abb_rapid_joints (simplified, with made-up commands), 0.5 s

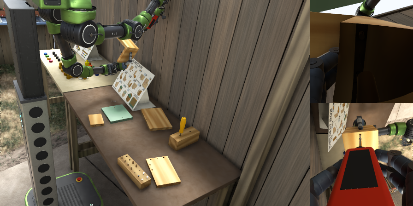R joints -25 78 51 17 -99 -154, 672 157 1431, -37 34 -86, -91 -30 28, 35, tips 0 -27 144, 12 25 145, -12 25 146. L joints 20 11 71 115 -90 -85, 585 232 1220, 33 -34 88, 18 -89 -41, 11, tips 0 12 144, 12 -16 146, -12 -16 146. Torso joints 759. Base. Camera -260 -1284 1781, 52 70 -48, 83 -54 11
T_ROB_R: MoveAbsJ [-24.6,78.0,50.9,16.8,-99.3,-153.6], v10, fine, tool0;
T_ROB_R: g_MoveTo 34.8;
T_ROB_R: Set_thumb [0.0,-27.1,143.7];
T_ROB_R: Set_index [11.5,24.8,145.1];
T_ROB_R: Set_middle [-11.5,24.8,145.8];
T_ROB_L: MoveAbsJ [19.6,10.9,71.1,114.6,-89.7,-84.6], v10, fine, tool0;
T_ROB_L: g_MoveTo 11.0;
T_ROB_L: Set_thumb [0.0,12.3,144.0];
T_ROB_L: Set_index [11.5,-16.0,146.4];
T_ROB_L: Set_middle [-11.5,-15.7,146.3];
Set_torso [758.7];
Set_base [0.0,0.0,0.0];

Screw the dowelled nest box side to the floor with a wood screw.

T_ROB_R: MoveAbsJ [-24.9,77.5,51.6,16.6,-99.2,-153.3], v10, fine, tool0;
T_ROB_R: g_MoveTo 20.0;
T_ROB_R: Set_thumb [0.0,14.9,121.1];
T_ROB_R: Set_index [11.5,-7.3,131.8];
T_ROB_R: Set_middle [-11.5,-9.2,130.8];
T_ROB_L: MoveAbsJ [19.7,10.8,71.4,114.5,-89.6,-84.5], v10, fine, tool0;
T_ROB_L: g_MoveTo 0.0;
T_ROB_L: Set_thumb [0.0,-24.3,116.6];
T_ROB_L: Set_index [11.5,17.3,127.8];
T_ROB_L: Set_middle [-11.5,17.3,127.9];
Set_base [0.1,0.0,0.0];
